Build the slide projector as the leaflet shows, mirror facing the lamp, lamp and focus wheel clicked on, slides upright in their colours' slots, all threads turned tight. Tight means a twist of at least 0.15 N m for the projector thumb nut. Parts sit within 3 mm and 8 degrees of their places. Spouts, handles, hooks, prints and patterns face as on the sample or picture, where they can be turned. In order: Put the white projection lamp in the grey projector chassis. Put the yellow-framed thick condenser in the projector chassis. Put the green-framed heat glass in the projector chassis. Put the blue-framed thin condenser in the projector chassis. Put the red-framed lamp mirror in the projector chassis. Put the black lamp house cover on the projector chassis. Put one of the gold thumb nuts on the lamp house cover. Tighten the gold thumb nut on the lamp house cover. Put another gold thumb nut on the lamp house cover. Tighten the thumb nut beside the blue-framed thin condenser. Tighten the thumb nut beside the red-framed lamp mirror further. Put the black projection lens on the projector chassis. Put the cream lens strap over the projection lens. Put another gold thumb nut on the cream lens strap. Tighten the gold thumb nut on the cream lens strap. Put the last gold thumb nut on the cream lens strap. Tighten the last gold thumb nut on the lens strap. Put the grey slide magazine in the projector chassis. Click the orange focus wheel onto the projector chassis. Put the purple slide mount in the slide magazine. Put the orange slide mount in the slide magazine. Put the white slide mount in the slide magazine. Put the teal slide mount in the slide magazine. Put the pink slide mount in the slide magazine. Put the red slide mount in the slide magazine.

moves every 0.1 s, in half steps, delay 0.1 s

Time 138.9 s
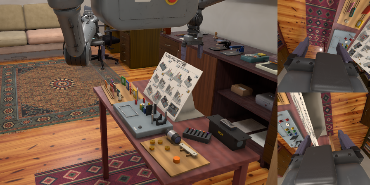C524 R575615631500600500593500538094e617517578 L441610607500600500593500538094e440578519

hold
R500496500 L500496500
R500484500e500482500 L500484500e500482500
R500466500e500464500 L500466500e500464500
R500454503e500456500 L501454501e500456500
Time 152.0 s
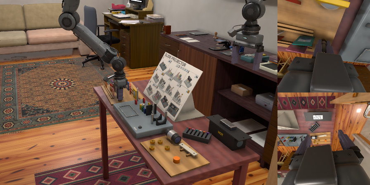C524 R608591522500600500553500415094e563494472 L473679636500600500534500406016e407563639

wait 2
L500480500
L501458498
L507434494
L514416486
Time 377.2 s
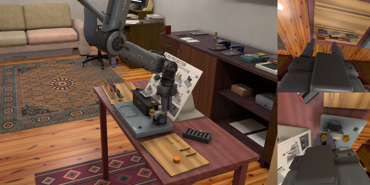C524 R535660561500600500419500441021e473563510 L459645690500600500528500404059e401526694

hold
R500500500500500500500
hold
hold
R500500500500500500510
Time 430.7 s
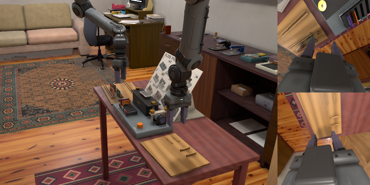C524 R538645498500600500593500538051e540511456 L474648631500600500463500407056e415549677

L481520566500464500500
L483522567500464500500e479480519
L482522564500464500500
L482522564500464500500
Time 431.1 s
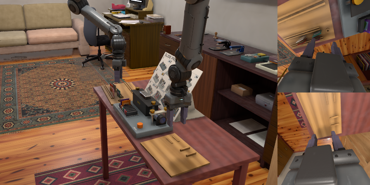C524 R538645498500600500593500538051e540511456 L470652645500600500490500401056e410545681

L483524562500464500500
L485524563500466500500
L483524562500466500500
L482524564500464500500
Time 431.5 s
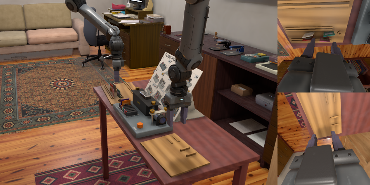C524 R538645498500600500593500538051e540511456 L467658659500600500517500401056e407543682

L484526560500464500500
L487526553500468500500
L490526535498476499500
L494522519501484498500
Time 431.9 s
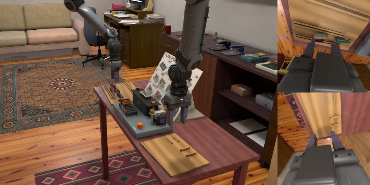C524 R538645498500600500593500538051e540511456 L463663670500600500539500408056e406543682

L497514507500492500500
L500504500500498500500
L502500501
hold
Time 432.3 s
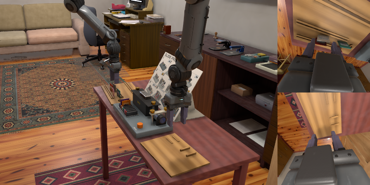C524 R538645498500600500593500538051e540511456 L463666673500600499546499411056e406544681

L500502500
L502510501
L502520501502498501500
L500526500
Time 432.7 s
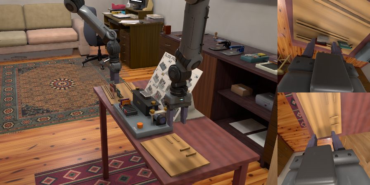C524 R538645498500600500593500538051e540511456 L463667673500600500546499411056e407546680

L500530500
L499530502
L500524500
L500514500
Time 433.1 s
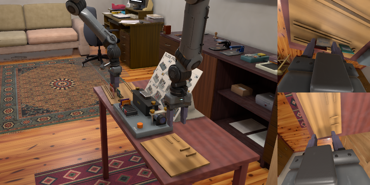C524 R538645498500600500593500538051e540511456 L463673673500600500547500412056e410548677

hold
hold
L498500499500500500497
L498500499
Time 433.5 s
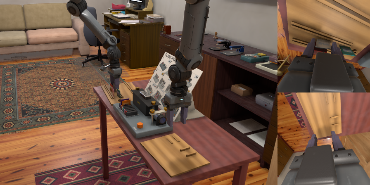C524 R538645498500600500593500538051e540511456 L463675673500600500547500412056e410549677

hold
hold
hold
L500500500500500500497
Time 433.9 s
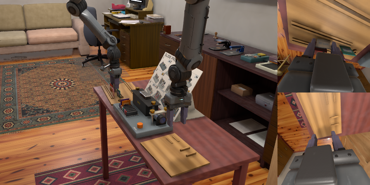C524 R538645498500600500593500538051e540511456 L463675673500600500547500412053e410549677

hold
L500500500500500500497
hold
L500500500500500500497
hold
L500500500500500500497
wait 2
L500480500e494486515
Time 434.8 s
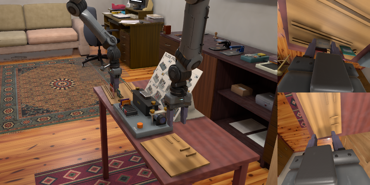C524 R538645498500600500593500538051e540511456 L463675673500600500547500412049e410549677

L501456498500502500500
L502432496500512500500
L504420484500522500500
L508422471500528500500
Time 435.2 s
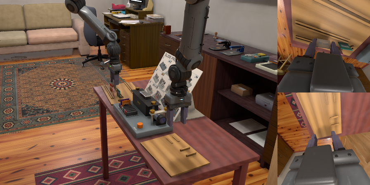C524 R538645498500600500593500538051e540511456 L463664672500600500541500409049e405542683

L511434457500534500500
L516448446499538502500
L519458439499538502500
L519466432500536500500
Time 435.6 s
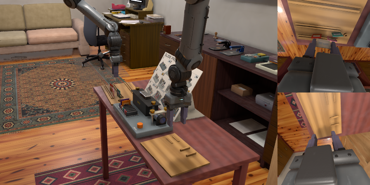C524 R538645498500600500593500538051e540511456 L466650662500600501516501401049e405539685

L518472430500536500500
L519480428500536500500
L522484427500536500500
L521488424499536502500
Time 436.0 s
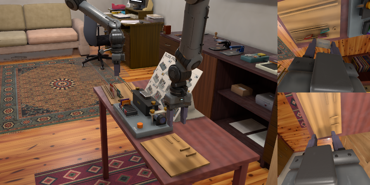C524 R538645498500600500593500538051e540511456 L470645649500600501492501400049e408542684

L522492425499536502500e541528480
L522496425500536500500e541528478
L522498427500536500500
L518500425499536502500
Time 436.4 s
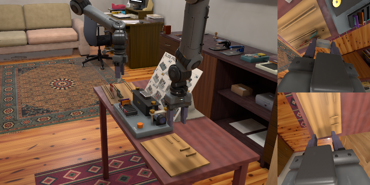C524 R538645498500600500593500538051e540511456 L474643632500600501465501406049e416548679

L520500426500536500500
L521502424500536500500
L521504424500536500500
L522508427500538500500
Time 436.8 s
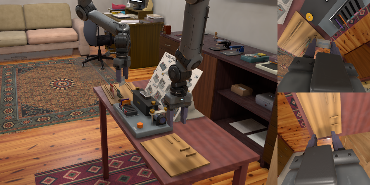C524 R538645498500600500593500538051e540511456 L479643616500600501440500420049e425555671

L520512426500536500500
L519518428500536500500
L518526432500536500500
L516538442497536501500
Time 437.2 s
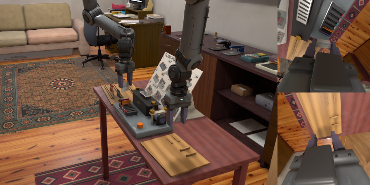C524 R538645498500600500593500538051e540511456 L484646598500600501418501443049e440561659

L512548455497532501500
L507546477500522500500
L503536493501512498500
L500520500e517496501
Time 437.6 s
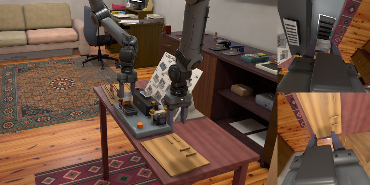C524 R538645498500600500593500538051e540511456 L486656589500600501408500461049e449561655

hold
hold
hold
hold
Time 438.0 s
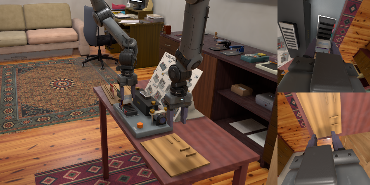C524 R538645498500600500593500538051e540511456 L486658590500600501408501461049e450560655

L500500500
L500506500501500498500
L499516497504502491500
L499520497505502489500
L498518499503500493500
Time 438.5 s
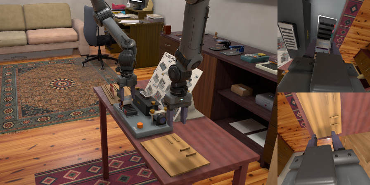C524 R538645498500600500593500538051e540511456 L486660589505600502408505462049e451560656

L497514501502500496500
L494508500
L494504498
L498504499499500502500
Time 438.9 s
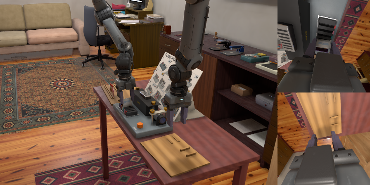C524 R538645498500600500593500538051e540511456 L485662589507600503408508462049e452560655

L500510500498500506500
L504518502495500511500
L502522501495500511500
L502520501497500507500
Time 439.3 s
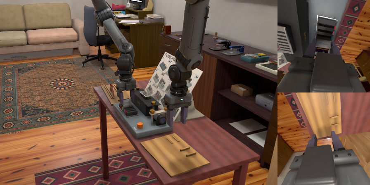C524 R538645498500600500593500538051e540511456 L486665589502600501407502462049e452561653

L502514501498500504500
hold
hold
hold
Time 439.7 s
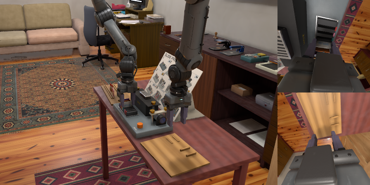C524 R538645498500600500593500538051e540511456 L486668589499600500407500462049e453561651

hold
L500500500498500499507
hold
hold
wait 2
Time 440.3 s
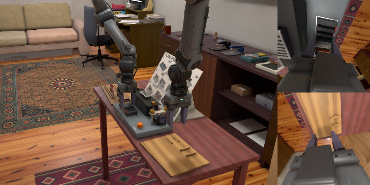C524 R538645498500600500593500538051e540511456 L486668589500600500407500462056e452561652

hold
L502480501
L502458501500498500500
L498442506499490502500
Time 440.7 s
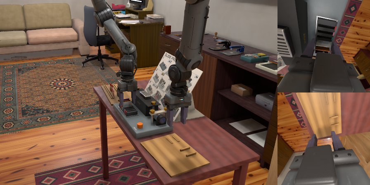C524 R538645498500600500593500538051e540511456 L486664589500600500407500462056e452561653

L495432511499480502500
L493438521502472501500
L491452531502466501500
L489468541500464500500
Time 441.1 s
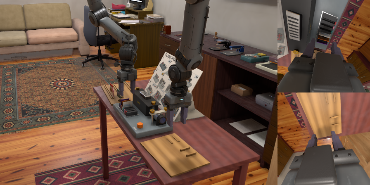C524 R538645498500600500593500538051e540511456 L485651593499600500415499447056e444561657

L486480548500464500500
L485488552502464501500e460490529
L486496550500464500500
L487502553500464500500
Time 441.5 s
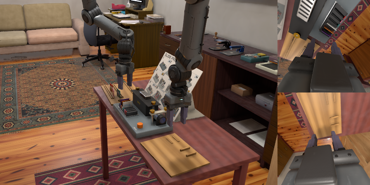C524 R538645498500600500593500538051e540511456 L482647603499600500433499426056e434560662

L484506554500464500500
L486510550500464500500
L487512551500464500500
L487514551500466500500
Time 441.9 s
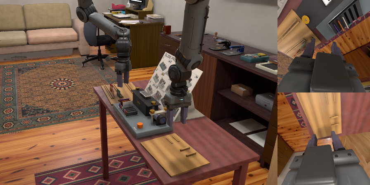C524 R538645498500600500593500538051e540511456 L479648615499600499456499410056e425557668

L486516550500466500500
L486518550500464500500
L486518550500464500500
L486518550501464498500
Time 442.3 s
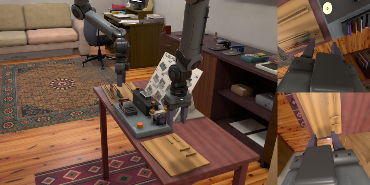C524 R538645498500600500593500538051e540511456 L476652628499600499485499401056e417553673

L486520548502466501500
L487522547500466500500e485490511
L489522547500464500500
L486522550500464500500
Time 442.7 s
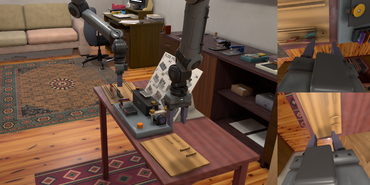C524 R538645498500600500593500538051e540511456 L473657637500600499508499400056e413551674

L485524548500466500500
L488526545500466500500
L491528537500468500500
L495526524501476498500
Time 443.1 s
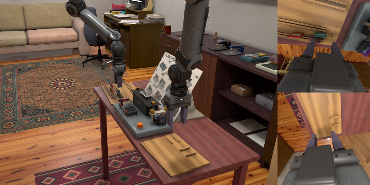C524 R538645498500600500593500538051e540511456 L470663648500600499537499407056e409550674

L495520511503484499500
L498510504500492500500
hold
hold
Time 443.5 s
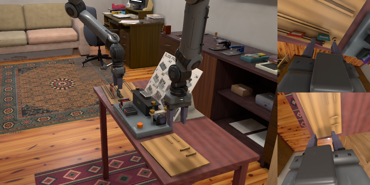C524 R538645498500600500593500538051e540511456 L469666650500600499544499410056e409551673

hold
L500510500502500501500
L500522500
L501530498
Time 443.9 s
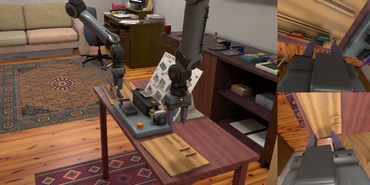C524 R538645498500600500593500538051e540511456 L469667650500600500544500410056e409551673

L500532500
L499530502
L500524500
L501514498
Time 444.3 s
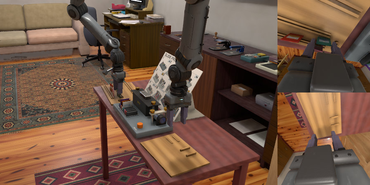C524 R538645498500600500593500538051e540511456 L469674650500600500544500410056e412554670

L500504500
hold
L500500500501502498497
hold
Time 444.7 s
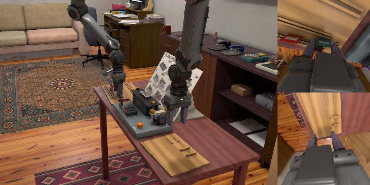C524 R538645498500600500593500538051e540511456 L470675650500600500544500410056e413554669

L498500499500500500500
L499498502500498500497
hold
L500500500500500500497
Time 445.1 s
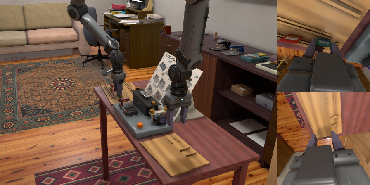C524 R538645498500600500593500538051e540511456 L469675650500600500544500410051e413554669

hold
L501500498500500500497
hold
L500500500500500500497
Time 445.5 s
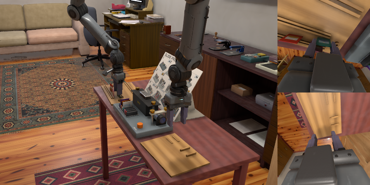C524 R538645498500600500593500538051e540511456 L469675650500600500544500410049e413554669

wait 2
L500480500500500500497
L501458498500498500500
L501444492499488502500e479484515
L506436481500476500500
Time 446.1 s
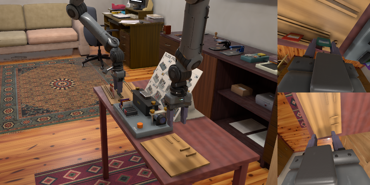C524 R538645498500600500593500538051e540511456 L469669649500600500545500411049e409552672

L511440468500468500500
L509450458500466500500
L514458452500464500500
L516466446500464500500
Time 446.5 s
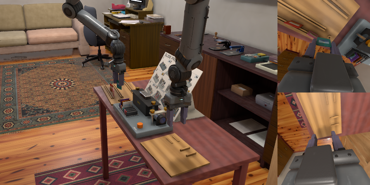C524 R538645498500600500593500538051e540511456 L472656642500600500565500424049e404552668

L516472442500464500500
L516476440500464500500
L516482440500464500500e501520455
L516484440500464500500e504518458
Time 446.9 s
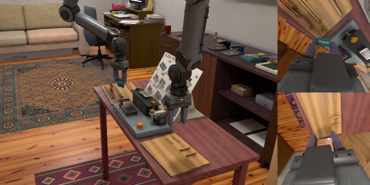C524 R538645498500600500593500538051e540511456 L475651631500600500582500442049e402556660

L519486439500464500500e506518459
L517490438500464500500
L517492438500464500500
L517492438500464500500
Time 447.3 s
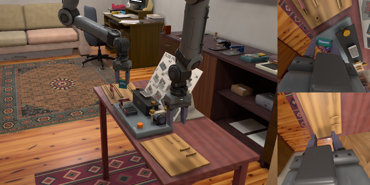C524 R538645498500600500593500538051e540511456 L479648617500600500594500467049e404560651

L518494436500464500500
L518496436501466498500
L517500438501466498500
L517504438500464500500
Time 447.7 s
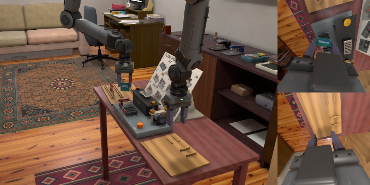C524 R538645498500600500593500538051e540511456 L482646603500600501600500494049e408563645

L517510438500464500500
L517516442500464500500
L515530454500466500500
L511540463500468500500e530508474
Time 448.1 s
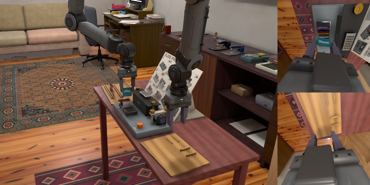C524 R538645498500600500593500538051e540511456 L486649590500600501598500522049e416565639

L504540480500478500500
L502534494500490500500
L498520499
hold
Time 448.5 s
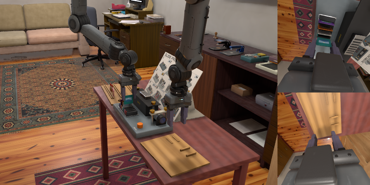C524 R538645498500600500593500538051e540511456 L488658585499600501592500538049e421567633

hold
L499508502502500490500
L502518501504500484500
L499520502503500488500
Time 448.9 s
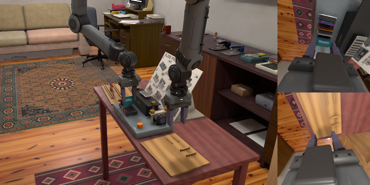C524 R538645498500600500593500538051e540511456 L487659585504600502592496538049e422567636

L500516500501500492500
L494510498
L494504500
L496504498499500502500
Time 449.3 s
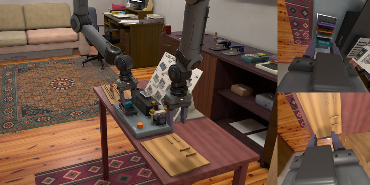C524 R538645498500600500593500538051e540511456 L487662585509600503592491538049e422567637

L500508500498500504500
L504514502496500509500
L504520502495500513500
L504520500496500509500
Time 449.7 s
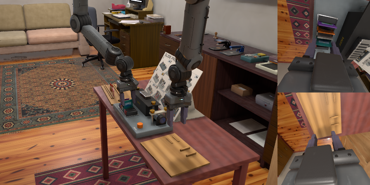C524 R538645498500600500593500538051e540511456 L487664585504600501592496538049e422567633

L502518501498500506500
L500510500
hold
hold
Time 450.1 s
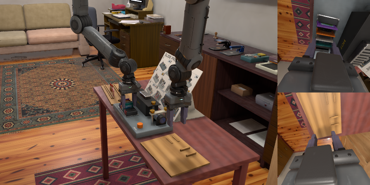C524 R538645498500600500593500538051e540511456 L488667585500600500592500538049e424567631

hold
L500500500500500500507
hold
hold
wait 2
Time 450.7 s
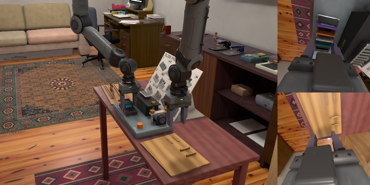C524 R538645498500600500593500538051e540511456 L488667585500600500592500538056e423567631

hold
L500478500
L499454502500502500500
L497436507500512500500
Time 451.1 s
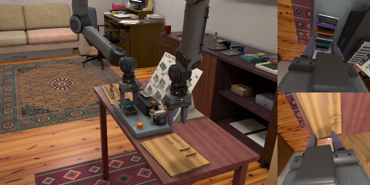C524 R538645498500600500593500538051e540511456 L488662585500600500593500537056e421567632

L496428516500524500500
L490436528502532501500
L485452537502536501500e475490544
L481468546500536500500
